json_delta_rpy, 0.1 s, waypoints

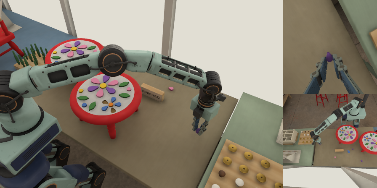R 460 -541 67, 1 -1 -100, -27 -96 0, 19. Base. Camera -166 -657 917, 57 38 -73, 54 -84 -1

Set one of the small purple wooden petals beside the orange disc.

{"arm": {"position": {"x": -5.4, "y": 9.5, "z": 26.5}, "rotation": {"roll": 0.3, "pitch": 0.4, "yaw": -1.7}, "grip": 0.00}, "base": {"forward": 0.1, "left": 0.0, "turn_left": 0.0}}
